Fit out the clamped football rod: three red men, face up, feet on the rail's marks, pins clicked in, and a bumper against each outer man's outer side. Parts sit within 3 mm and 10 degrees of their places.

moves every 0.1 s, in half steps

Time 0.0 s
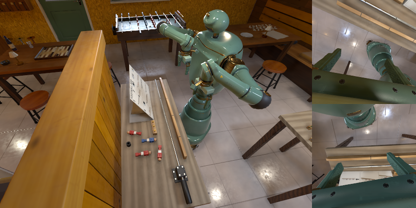C548 R549659479500600500533500406110e512603541 L561652392500600500467500594110e623625366

R501500502500500500460
R497500508498504501460
R490502516496510501460 L501498502
R478508535493520501469
R462516557489534502500
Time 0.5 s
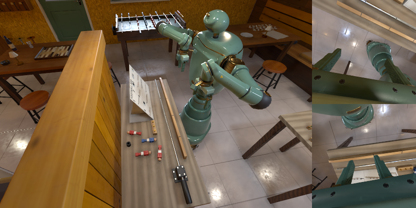C548 R545660485499600496522496402050e510605547 L561652392500600500467500594110e623625366

R444524573486546502500
R430530580483554502500
R421536580482558500500
R417540575480558499500
R413542571478558496500
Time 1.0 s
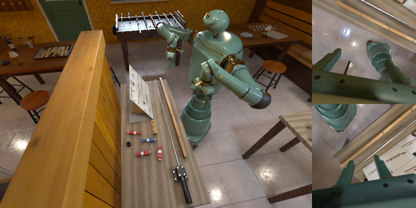C548 R525670506493598479470478407050e510617584 L561651392500600500467500594110e623625366

R409544566478558493500
R407546561478556493500
R406548556476556491500
R403550553477556489500
R401552547475554487500
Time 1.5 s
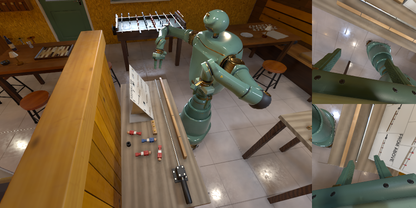C548 R499684522487592463425467443050e525632611 L561651392500600500467500594110e623625366

R399554543474554486500
R398556539471554483500
R396558533470552481500
R396560527470552481500
R397564519470550478500
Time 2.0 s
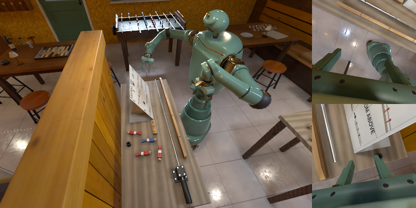C548 R471700532481583448403475495050e529640614 L561651392500600500467500594110e623625366

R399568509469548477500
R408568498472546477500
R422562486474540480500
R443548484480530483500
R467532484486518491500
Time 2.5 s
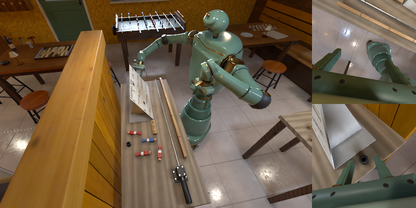C548 R450716531477574437406499533050e522652602 L561652392500600500467500594110e623625366

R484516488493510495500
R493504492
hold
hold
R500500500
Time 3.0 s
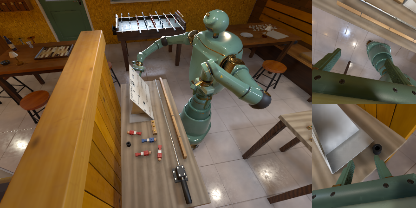C548 R449718529476573436407500536050e521654600 L561651392500600500467500594110e623625366

hold
R493498498500504500500
R479498494500510500500
R458498492500520500500
R436498487500530500500
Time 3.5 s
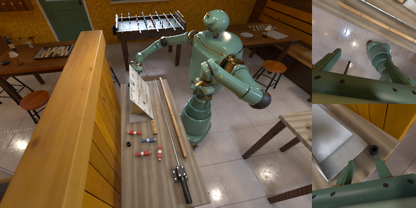C548 R444718528471573438410501543050e519655597 L561651392500600500467500594110e623625366

R437498486500530503500
R454498490500522503500
R473498497500514500500
R492500499500506500500
hold
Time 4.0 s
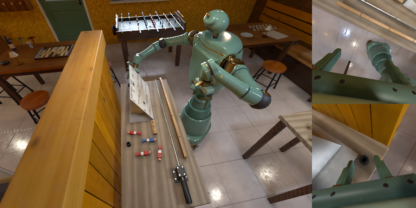C548 R433718526460573444419500558050e515655590 L561651392500600500467500594110e623625366

R500498500
hold
R496502498
R488510495
R488522489
R492534485
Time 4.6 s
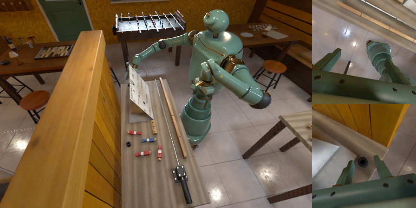C548 R431720525460573444419500558050e514657586 L561651392500600500467500594110e623625366

R497542484
R500542484
R501534489
R502522493
R503512497
